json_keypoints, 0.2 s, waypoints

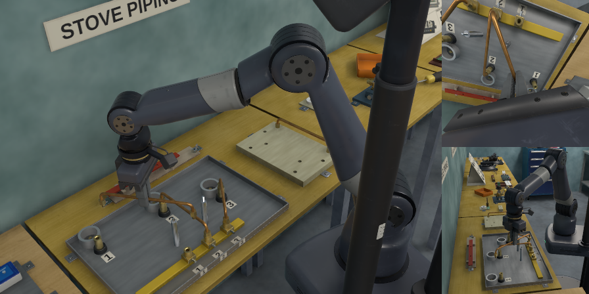R 328 428 139, 1 0 -100, -77 64 -1, 6. Base. Camera -467 599 842, 74 -34 -59, -45 -89 -5
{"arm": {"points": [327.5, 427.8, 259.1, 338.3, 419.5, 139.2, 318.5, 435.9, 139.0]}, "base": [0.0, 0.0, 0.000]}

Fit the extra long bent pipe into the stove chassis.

{"arm": {"points": [324.1, 441.6, 253.3, 332.8, 436.0, 133.4, 316.9, 448.7, 133.3]}, "base": [-0.1, -0.2, 0.000]}
